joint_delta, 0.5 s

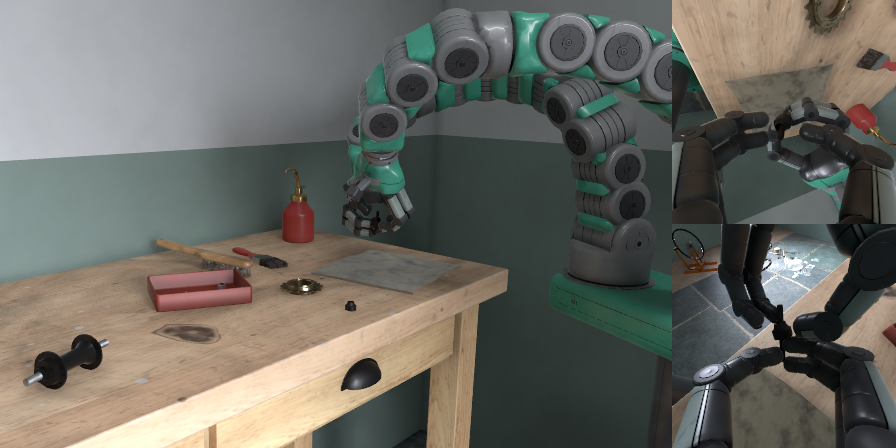R joints 6 8 31 23 -2 22 -12, 594 -244 110, 28 77 -57, 94 -34 0, 0, tips 0 -10 129, 12 7 130, -12 7 130. L joints -28 16 3 11 30 29 140, 597 -234 134, -24 -50 -83, 50 -80 33, 29, tips 0 24 130, 12 -22 131, -12 -22 131. Camera 1131 804 357, -39 -90 -20, -92 40 2

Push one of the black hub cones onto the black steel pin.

Rt500502499i500499499m500497498 L514499504485490522510501t500500500i500500500m500500500
